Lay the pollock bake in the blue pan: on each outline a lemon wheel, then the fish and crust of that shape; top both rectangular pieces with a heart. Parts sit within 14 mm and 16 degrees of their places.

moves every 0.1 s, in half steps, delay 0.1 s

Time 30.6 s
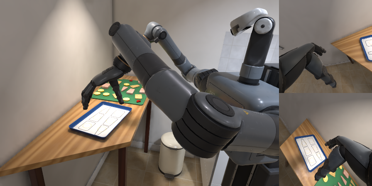C523 R494568506500600500401500484096t517487622i529606624m506607625r482607621e581583528 L470572399500600500599500515096t517513622i529394623m506393625r482393621e528543320

hold
L508500487
L521500468
L536500439
L553500413499500498500
L564498396
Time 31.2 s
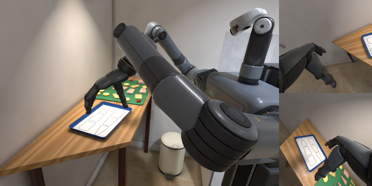C523 R494568506500600500401500484096t517487622i529606624m506607625r482607621e581583528 L476572390499600500599501515096t517513622i529394623m506393625r482393621e531544313

L569498390
L570498388
L570500388
L570500388
L571500385
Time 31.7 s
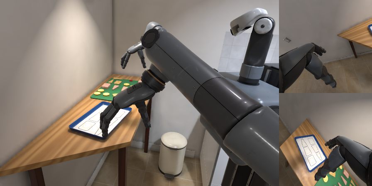C523 R494568506500600500401500484096t517487622i529606624m506607625r482607621e581583528 L494572360499600500599501515096t517513622i529394623m506393625r482393621e554546288

L570498388
L567498393
L565498398
L563500399e691456545
L563498399e668474561
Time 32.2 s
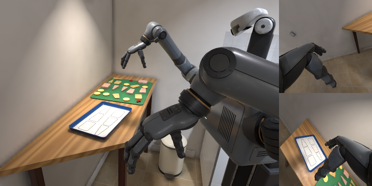C523 R494568506500600500401500484096t517487622i529606624m506607625r482607621e581583528 L512572331500600500599500515096t517513622i529394623m506393625r482393621e600540279

L562496397e642500564
L560498402e605526549
L551500413e571544529
L541502429e547548516
L531502447499500498500e527544506
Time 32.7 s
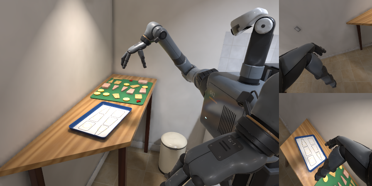C523 R495568506500600500401500484096t517487622i529606624m506607625r482607621e581583528 L527572306499600500599501515096t517513622i529394623m506393625r482393621e635542293

L520500466e511538496
L509500482e503522495
R500500500 L503500495
hold
hold
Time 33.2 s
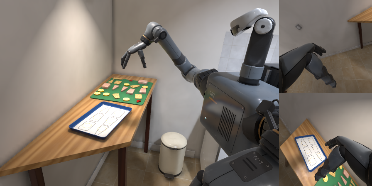C523 R494568506500600500401500484096t517487622i529606624m506607625r482607621e581583528 L531572300500600500599500515096t517513622i529394623m506393625r482393621e638550293

R500498500 L500498500
R500492500e500492500 L500492500e500492500
R500480500e500480500 L500480500e500478500
R500466500e502466499 L500466500e500466500
R500456500e500456500 L500456500e499458498
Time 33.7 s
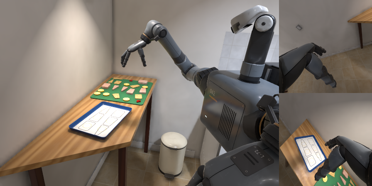C523 R494565506500600500401500484096t517487622i529606624m506607625r482607621e581581528 L530569300500600500599500515096t517513622i529394623m506393625r482393621e638548293

R500446500e496450501 L500446500e497454497
R500448500e496452501 L500448500e497454499
R500454500e498456501 L500454500e500458500
R500462500e502462499 L500462500e500462500
R500458500e500458500 L500458500e500458500
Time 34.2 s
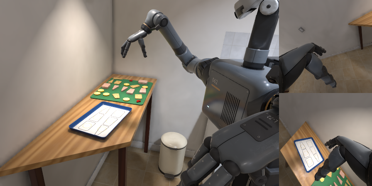C523 R494552506500600500401500484096t517487622i529606624m506607625r482607621e580568528 L531556300500600500599500515096t517513622i529394623m506393625r482393621e638537293

R502458499e500458500 L500458500e500458500
R502460499e502460499 L500460500e501458502
R500462500e502462499 L500462500e500462500
R500460500e500460500 L500458500e500460500
R500462500e500462500 L500460500e500460500
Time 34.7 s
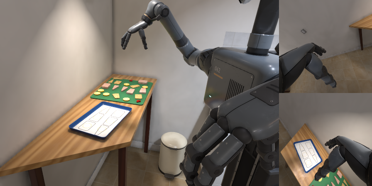C523 R494541506500600500401500484096t517487622i529606624m506607625r482607621e580557528 L531545300500600500599500515096t517513622i529394623m506393625r482393621e638526292

R500462500e500462500 L500462500e501460502
R500464500e500464500 L500466500e500464500
R500464500e500464500 L500464500e500464500
R500468500e502466499 L500468500e503464501
R500480500e506474498 L500480500e505468503
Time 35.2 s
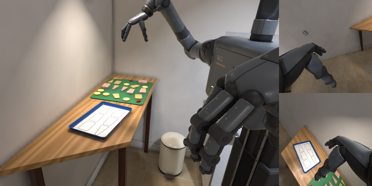C523 R494531506500600500401500484096t517487622i529606624m506607625r482607621e580547528 L530535300500600500599500515096t517513622i529394623m506393625r482393621e638515293

R500490500
hold
R500500500
hold
L500498500
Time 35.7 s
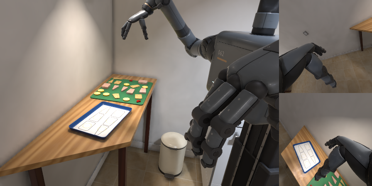C523 R494529506500600500401500484096t517487622i529606624m506607625r482607621e581544528 L530533300500600500599500515096t517513622i529394623m506393625r482393621e638511293

hold
B500500496
B500500489
B500500481
B500500473
R501500504 B500500466
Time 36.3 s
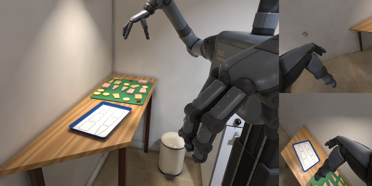C523 R497529509500600500401500487096t517487622i529606623m506607625r482607621e584544528 L528533302500600500599500513096t517513622i529394623m506393625r482393621e635511292

L499498503 B500500460
B500500454
B500500448
B500500442
B500500437
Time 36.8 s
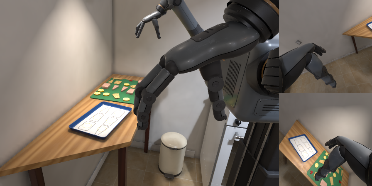C523 R515529525500600500400500502096t517487622i529606623m506607625r482607621e604544530 L513533315500600500600500497096t517513622i529394623m506393625r482393621e617511289

R503500501 B500500433
L501500502 B500500427
B500500424
B500500420
L500500500 B500500419
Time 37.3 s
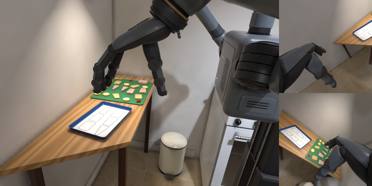C523 R549529544500600500404500528096t517487622i529606623m506607625r482607621e636544527 L493533342500600500596500472096t517513622i529394623m506393625r482393621e588511289

B500500416
B500500414
B500500414
B500500414
B500500415
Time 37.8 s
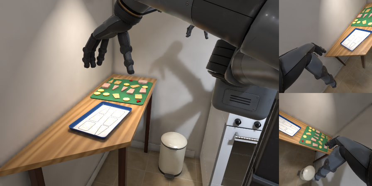C523 R595529555500600500417500556096t517487622i529606623m506607625r482607621e672544511 L480533380500600500583500444096t517513622i529394623m506393625r482393621e554511301

B500500415
B500500416
B500500418
B500500422
B500500427
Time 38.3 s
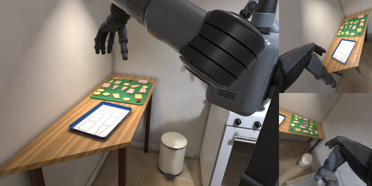C523 R641529551500600500438500579096t517487622i529606623m506607625r482607621e702544486 L479533419500600500561500421096t517513622i529394623m506393625r482393621e524511322

B500500431
B500500435
B500500441
B500500448
B500500453
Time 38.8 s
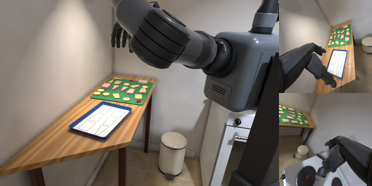C523 R677529537500600501460500592096t517487622i529606623m506607625r482607621e720544459 L487533451500600500540500408096t517513622i529394623m506393625r482393621e506511345

R498500501 B500500459
L497500499 B500500465
B500500472
R498498501 L499500498 B500500480
B500500487
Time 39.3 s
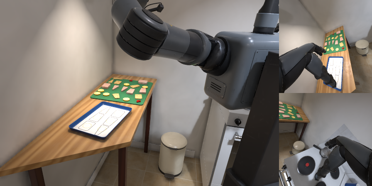C523 R695529526500600500473500596096t517487622i529606623m506607625r482607621e726544442 L494533467500600500527500404096t517513622i529394623m506393625r482393621e499511360

R496500501 L499500498
R498500501 L497500499 B505500501
B517500506
B531500511
B544501515
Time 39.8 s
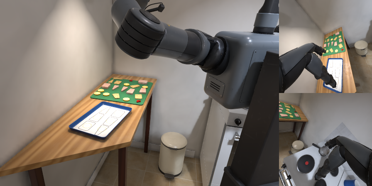C523 R698529525500600501476499597096t517487622i529606623m506607625r482607621e726544442 L495533471500600501524501403096t517513622i529394623m506393625r482393621e498511364

B553501519
B560501519
B562501519
B560501519
B556501518
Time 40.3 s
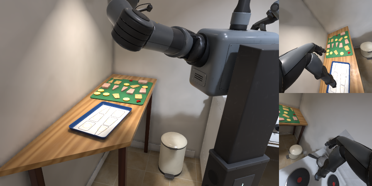C523 R681529560500600500470500595096t517487622i529606623m506607625r482607621e716544477 L483533493500600500530500405096t517513622i529394623m506393625r482393621e493511385

B548501515
B538501512
B526500507
B511500502
B503500504
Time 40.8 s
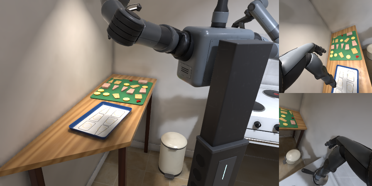C523 R666530588501600500464500593096t517487622i529606623m506607625r482607621e706544506 L472534510500600500535500406096t517513622i529394623m506393625r482393621e488511402

B501500512
B504500523
R495502504 L497502503 B507500533
B510501542
R491502511 B511501550
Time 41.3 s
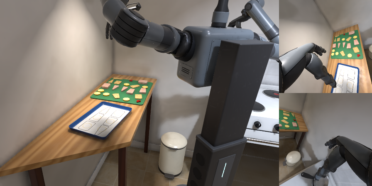C523 R659529591500600501459499591096t517487622i529606623m506607625r482607621e702544515 L470533503499600500540501409096t517513622i529394623m506393625r482393621e490511398

L497500499 B512501556
B514501563
B515501568
R497500499 B516501573
B517501577
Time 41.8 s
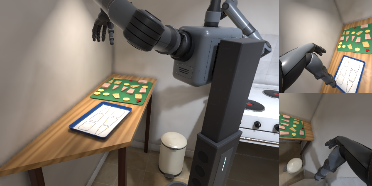C523 R624529610500600501440499580096t517487622i529606623m506607625r482607621e683544544 L459533482500600500559500420096t517513622i529394623m506393625r482393621e503511384

B518502580
B519502582
B519502582
L501500496 B518502581
B517502578
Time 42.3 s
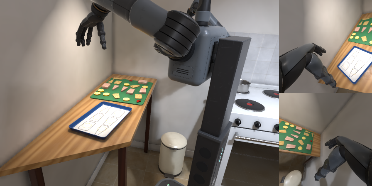C523 R571529622500600500419500559096t517487622i529606623m506607625r482607621e648544577 L452533451500600500581500441096t517513622i529394623m506393625r482393621e523511370

B517502576
B516502572
B515501568
B514501562
B512501555
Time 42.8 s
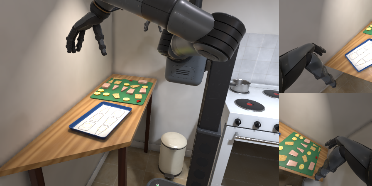C523 R521529619500600500406500534096t517487622i529606623m506607625r482607621e608544596 L455533420500600500594500466096t517513622i529394623m506393625r482393621e546511363

B511501548
R504498501 B509501541
L501498502 B507501531
B504501522
R503500501 B502501513
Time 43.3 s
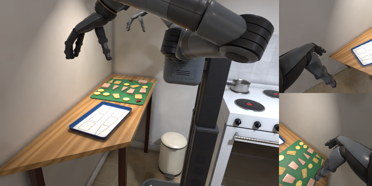C523 R494529610500600501402500518096t517487622i529606623m506607625r482607621e582544602 L460533404500600500598500481096t517513622i529394623m506393625r482393621e560511362

R505500503 L501500502
hold
hold
hold
L500500500
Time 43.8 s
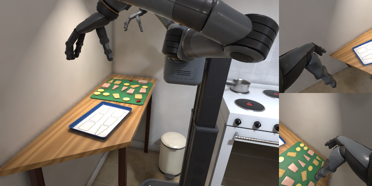C523 R490529609500600500401500515096t517487622i529606623m506607625r482607621e579544603 L461533401500600500599500484096t517513622i529394623m506393625r482393621e561511362

hold
hold
hold
B500500500
Rr500495501
Rr502473499
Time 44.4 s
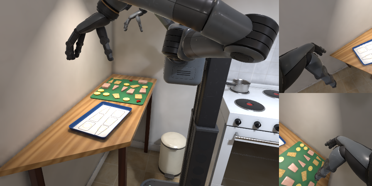C523 R490529608500600500401500515096t517487622i529606623m506607625r482607621e578544603 L461533401500600500599500484096t517513622i529394623m506393625r482393621e562511362

Rr505441478
Rr504441453
Rr502464448
hold
Rr500499490
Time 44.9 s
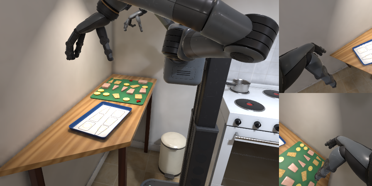C523 R490529608500600500401500515096t517487622i529606623m506607625r487540580e578544603 L461533401500600500599500484096t517513622i529394623m506393625r482393621e562511362

Rr500500497
R505500503500496500500t500504501i500496501m500496500
R520500510500486500500t500510502i499491501m500490500
R539500523500474500500t500511501i499489501m500488500
R558500533498462501500t500512501i499488500m500488500e514518491
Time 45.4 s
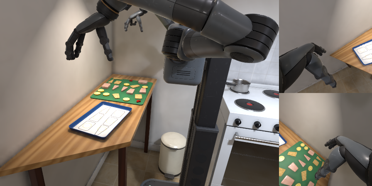C523 R490529609500600501401500513096t517489623i529603624m506605625r487540567e579545602 L461533401500600500599500484096t517513622i529394623m506393625r482393621e562511362

R570512540499454498500t500506500i500497500m500499500e533506487
R573540541500452500500t500505500i500498500m500498500r500501499e558498478
R565570535500458500500i500497500m500496500r500501500e564508470
R549598526500468500500t500504500m500495500e548530467
R531616517500478500500i500496500m500495500e538550462
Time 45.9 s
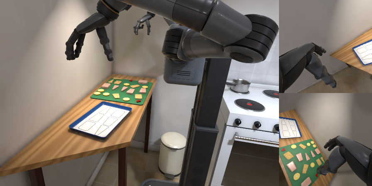C523 R508538619500600500404500472073t517503624i528591625m506593625r487540566e589549597 L461533401500600500599500484096t517513622i529394623m506393625r482393621e562511362

R518626511502486499500t500504500i500499500m500499500e531554460
R515626508501490497500t500501500i500499500m500499500e528548459
R515628506499492498500m500499500e524544458
R512626504500494500500e520540459
R509626503502496499500e517536463
